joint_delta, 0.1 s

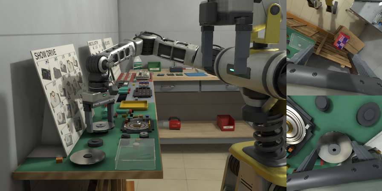R joints 109 39 -115 88 -74 78 -86, 499 -212 1036, 0 0 -100, 77 64 0, 94. L joints 155 54 -114 110 -46 106 -126, 310 240 1284, 0 0 -100, 0 100 0, 110. Torso joints 476. Base. Camera 608 734 1348, -26 -94 -22, -96 27 -2

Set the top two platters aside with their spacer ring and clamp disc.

R496500499500497496500486 B500500500
